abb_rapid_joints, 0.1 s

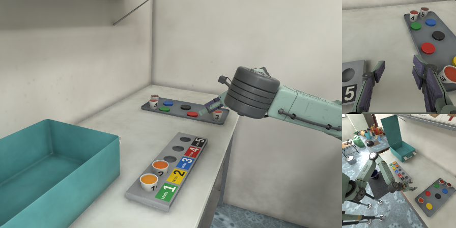R joints -58 106 87 136 128 81 -94, 734 -41 98, 76 11 -64, 14 -99 -1, 60. Torso joints 589. Base. Camera 240 787 459, 59 -72 -38, -76 -65 5
MoveAbsJ [-57.7,105.7,87.1,136.4,127.7,81.3,-94.4], vmax, fine, tool0;
g_MoveTo 60.0;
Set_torso [589.5];
Set_base [0.0,0.0,0.0];

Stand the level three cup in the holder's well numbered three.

MoveAbsJ [-50.2,105.5,88.1,133.7,128.1,80.8,-94.8], vmax, fine, tool0;
Set_torso [590.3];
Set_base [-0.1,0.0,0.0];
